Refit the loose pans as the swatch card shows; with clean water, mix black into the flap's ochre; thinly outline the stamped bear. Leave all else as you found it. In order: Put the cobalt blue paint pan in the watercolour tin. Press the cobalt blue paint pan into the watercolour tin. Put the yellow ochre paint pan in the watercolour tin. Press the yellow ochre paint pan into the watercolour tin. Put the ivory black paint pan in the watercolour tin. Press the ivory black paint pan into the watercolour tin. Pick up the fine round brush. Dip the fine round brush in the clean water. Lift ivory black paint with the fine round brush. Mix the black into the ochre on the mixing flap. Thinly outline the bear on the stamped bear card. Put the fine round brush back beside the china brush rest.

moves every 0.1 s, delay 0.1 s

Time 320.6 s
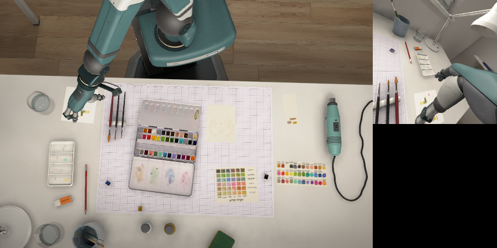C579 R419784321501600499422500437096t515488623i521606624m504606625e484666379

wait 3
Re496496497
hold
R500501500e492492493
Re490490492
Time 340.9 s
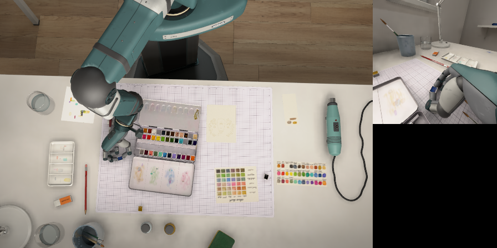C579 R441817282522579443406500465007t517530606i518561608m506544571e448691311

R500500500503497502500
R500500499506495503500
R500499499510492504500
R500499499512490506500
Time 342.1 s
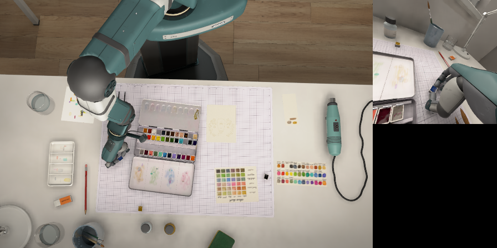C579 R441818283515598485429500429007t517530606i518561608m506544570e450679312

R501500498506486508500
R501500499505488507500
R501500500504491505500
R501500500503494503500
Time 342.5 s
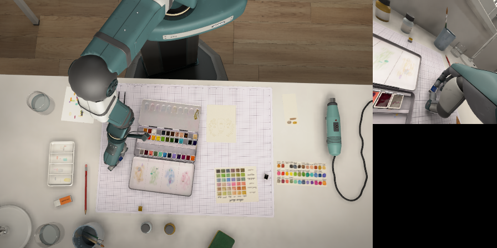C579 R441818282504600497447500415007t517530606i518561608m506544570e451677312

R500500500
R500500500
hold
hold
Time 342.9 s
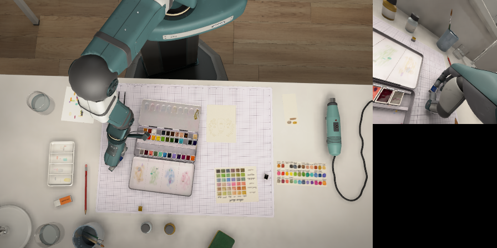C579 R441818283503600499450500414007t517530606i518561608m506544570e451677312

Ri500499499
Ri500499500
Rt500498500i500502500
Rt499495500i499504500
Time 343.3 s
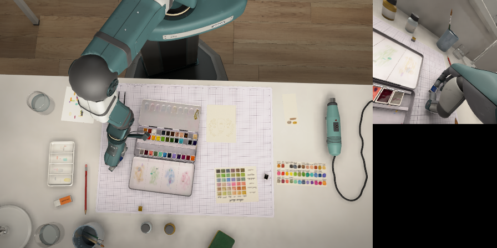C579 R441818282503600499450500414007t517530606i518562608m506544570e451677312

Rt499493502i499508500m500500501
Rt500496500m500500502
Rt501500500i500503500m500500503
Rt500501499i500500499
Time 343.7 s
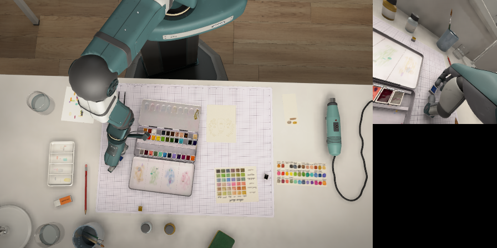C579 R441818283503600499450500414017t517524607i517569608m506544572e451677312

Rm500500502
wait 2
R500499500499501499500
R500499500498503499500
R500499500498504498500
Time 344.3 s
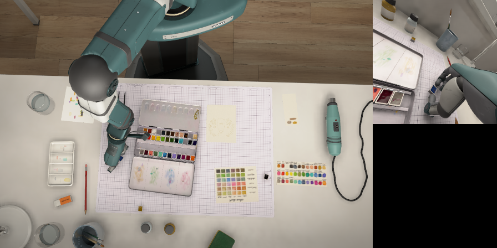C579 R441817282503600498448500414016t517525606i517569607m506544574e451677312

R501500500499504498500
R501499500499503498500
R501499500498503498500
R500499500498504498500
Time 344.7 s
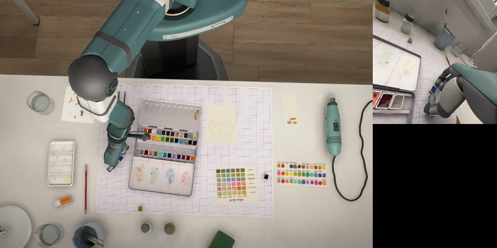C579 R441817282506600495444500417016t517525606i517569607m506544574e451677312

R500499500498503498500
R500499500499502499500
R500500500
hold
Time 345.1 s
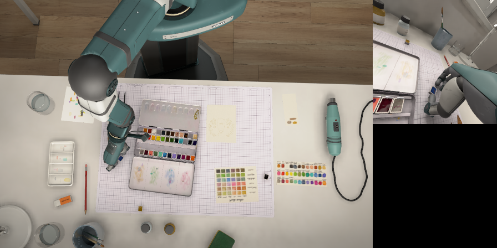C579 R441817282508599493441499419016t517525606i517569607m506544574e451677312

hold
Rt501505500i501495500
hold
Ri501495500
Ri500495500
Rt500501500i500495500
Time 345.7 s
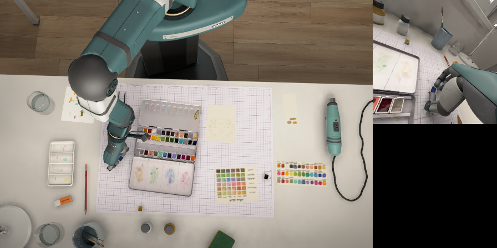C579 R441817282508599493441499419009t518529606i518564608m506544574e451677312

Rt500502500i500495500
Rt500503500i501495500
Rt500501499i500499499
Rt500503498i500497498m500500497
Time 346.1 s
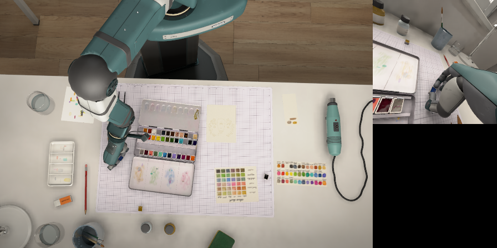C579 R441817282508599493441499419006t518530607i518560608m506544574e451677312

hold
Rt500504498i501495498m500500497
Rm500500497
hold
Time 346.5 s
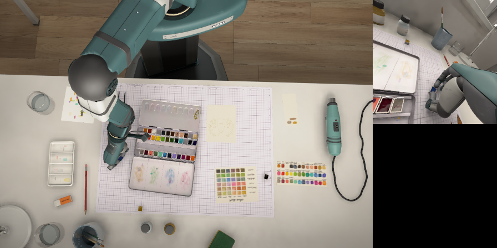C579 R441817282508599493441499419006t518531607i518561608m506544571e451677312

Rm500500497
hold
R500499500m500500497
R500493500
R501485500
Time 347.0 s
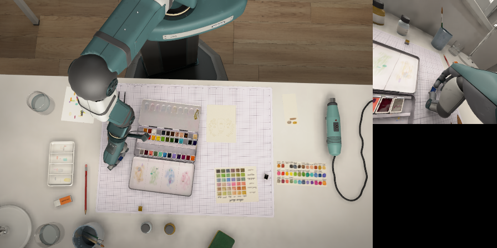C579 R441817282508599493441499419006t518531607i518561608m507544568e451677312

R504480501m500501498
R509479502500499500500
R521485505500496500500
R533492508500494499500
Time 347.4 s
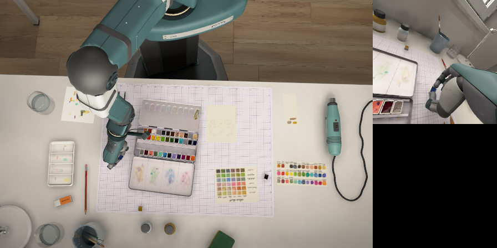C579 R443809283509599493441499419006t518531607i518561608m507545565e453669313

R543497510500492499500
R548500512500491499500
R550501512500490499500
R551500512499489499500
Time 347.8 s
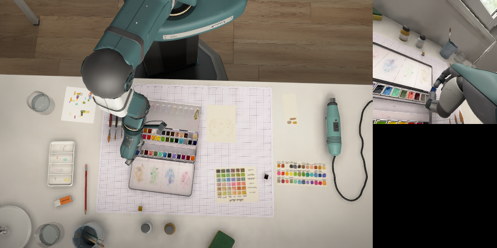C579 R457807286510599494449499414006t518531607i518561608m507545564e462667310

R551500511499488499500
R550500511500488498500
R550500511500488498500
R548501511500487499500
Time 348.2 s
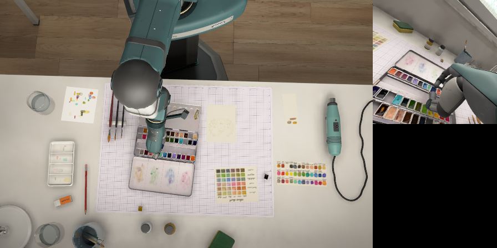C579 R481807293512599495467499406006t518531607i518561608m507545564e477669305

R540504509500489499500
R529507506500492499500
R516512503500496499500
R507514501
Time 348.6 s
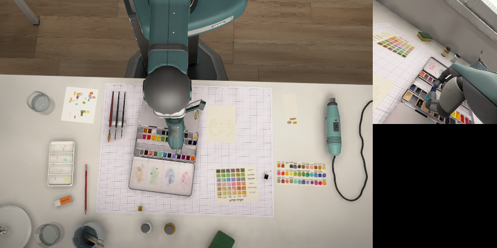C579 R497808297514599497482500402006t518532607i518561608m507545564e491672303

R503510501
hold
R500500500
hold
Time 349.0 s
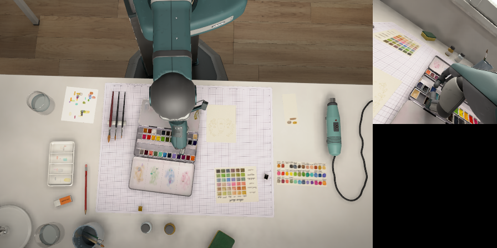C579 R499812297515599497483500401006t518532607i518561608m507545564e493676302

hold
R500501500
R500503500
R500504499
R500504500
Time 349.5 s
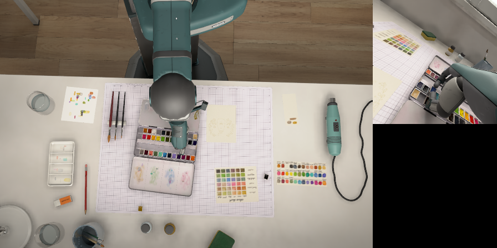C579 R499813297515599497483500401006t518532607i518561608m507545564e493677302

R500503500
R500503500
hold
hold
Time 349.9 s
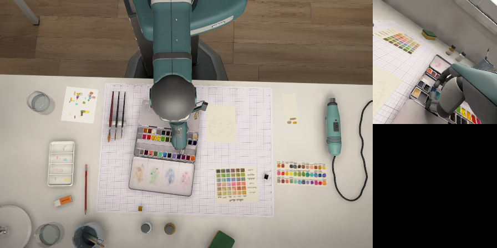C579 R499815297515599497483500401006t518532607i518561608m507545564e493678302

hold
Rt500501500i500497499
Rt501500500i500499500
R500499500t500498500i500502500
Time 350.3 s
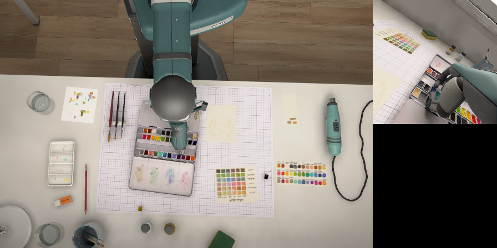C579 R499815297515599497483500401006t518531607i518561609m507545564e493679302

Rt500495501i500505500
Rt499497500i499506500m500500501
Ri500503499m500499505
Ri500501499m500500506
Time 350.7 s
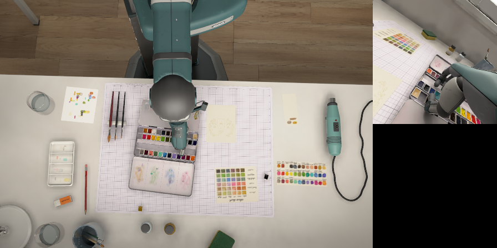C579 R499814297515599497483500401012t517528607i517566609m506545565e493678302

Rm500500506
Rm500500505
R500499500
hold
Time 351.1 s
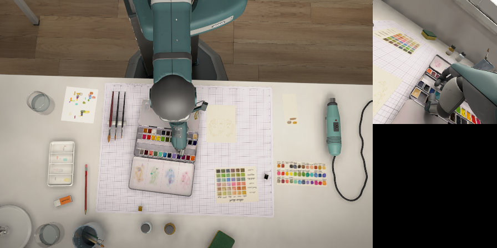C579 R499814297515599497483500401012t517528607i518566608m507544573e493678302

R500499500m500500501
hold
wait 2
R500499501502498501500t500505499i500495500
R500497501504497503500
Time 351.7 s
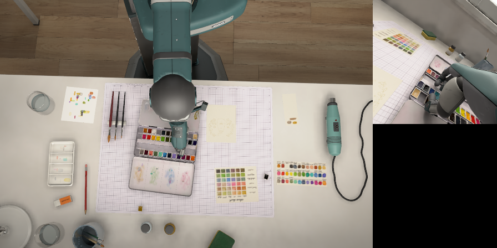C579 R499814297515599497483500401012t517528607i518566608m506544574e493678302

R499497502507494504500i500495500
R499499503509493505500i501495500
R500500503508493504500i501495500
R500499502506495503500t501502500i501495500
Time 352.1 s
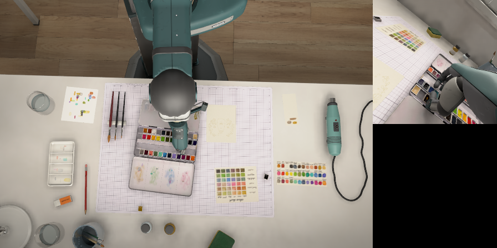C579 R498813298509599508491508401004t517533606i518560608m507544574e493673303

R500499501504497502500t500503500i500495500
Rt500504501i500495500
R500502500500500500500i500496500
R500504500t500503500
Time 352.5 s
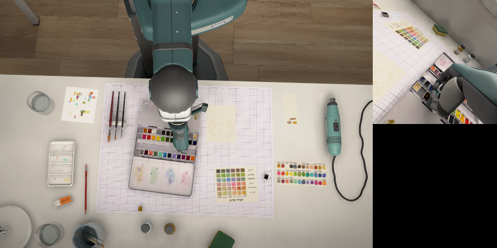C579 R498813299506599514496514401000t517536606i519554608m507544574e493670304

R500505500t500503500
R501504500t500504500
R500504500t500505500
R500504500t500501499i500498499
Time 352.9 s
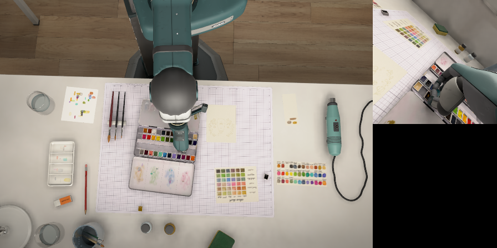C579 R498815299506599514495514401000t517539607i519552608m507544574e494672303

R499503500t501503498i501496498m500500499
Rt501505496i501494497m500500497
R499502501
Rm500500497
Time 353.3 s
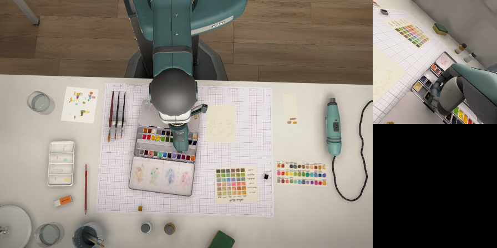C579 R498815299506599513495514401000t518540606i519551607m507544573e493673303

Rm500500497
Rm500500497
R499500501t501507497i501494497m500500497
R500493501t501511494i502490494m500500497
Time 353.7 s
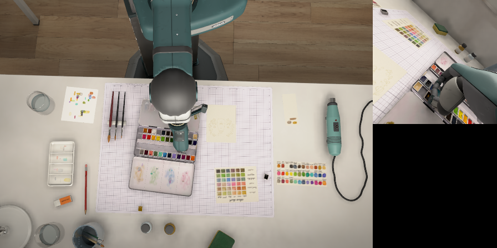C579 R498815299506599513495514401000t518540606i519550607m507544569e493673303

R499484500499500500500t502513492i503489492
R496476495496501500500t501506495i501495495m500500501
R492473489491502500500t500495500i499509500m499501503
R487479484487503500500t500485501i498518501m499500505
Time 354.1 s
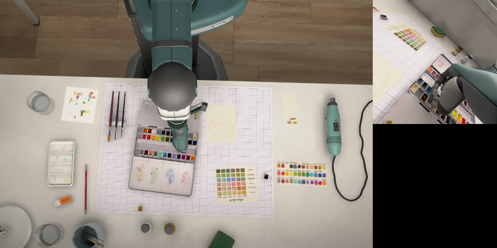C579 R497809298506599511495511401000t518540606i519550607m507544566e493667305

R484487481484504501500t499484502i498518502
R483490479482504501500
R483491479482504501500t500496500m500499504
R481491477482504502500
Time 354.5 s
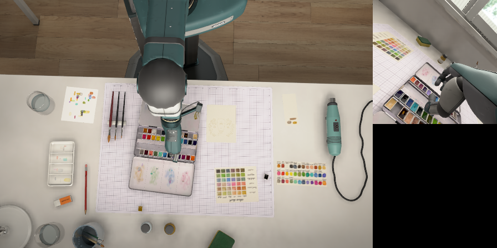C579 R491802289505599488489489401016t517526607i517569608m506544571e487667305

R480492475482504502500i499500500m500500502
R476494470484505503500i500499500
R472495463488505503500
R471499459495505502500
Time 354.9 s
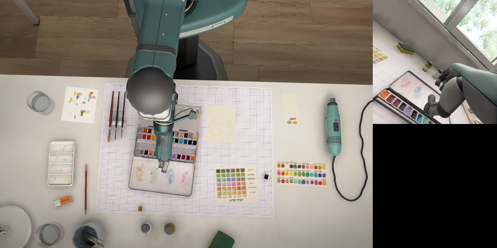C579 R482798277500593463484464408017t517525607i517570608m506543574e481673303

R470503459501505501500t500501500
R471507460509504500500
R473510462515503499500
R475511464517503498500
